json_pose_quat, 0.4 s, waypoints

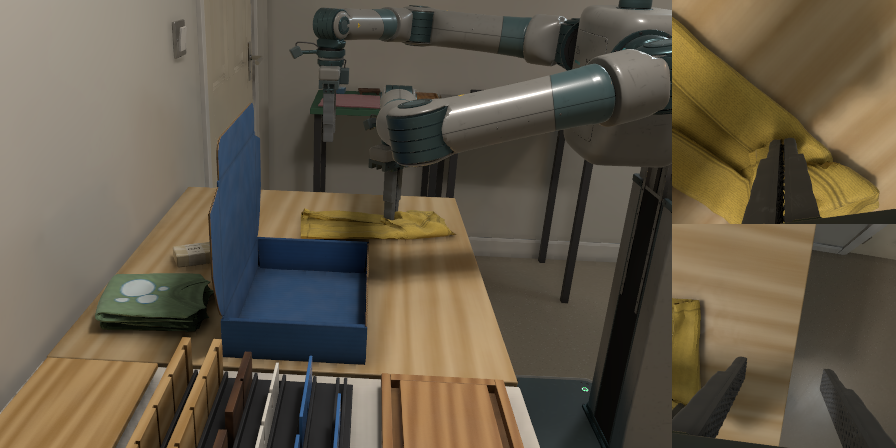R 668 -196 165, 0 0 -100, 0 -100 0, 79. L 511 -24 23, 0 1 -100, -62 -79 -1, 3. Base. Camera 581 1382 557, 4 -93 -37, -100 -5 3
{"right": {"position": [0.668, -0.196, 0.165], "rotation": [0.001, 1.000, 0.000, -0.001], "gripper": 0.079}, "left": {"position": [0.511, -0.024, 0.023], "rotation": [0.003, -0.945, 0.327, 0.000], "gripper": 0.003}, "base": [0.000, 0.000, 0.000]}

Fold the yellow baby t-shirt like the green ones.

{"left": {"position": [0.508, -0.022, 0.036]}}
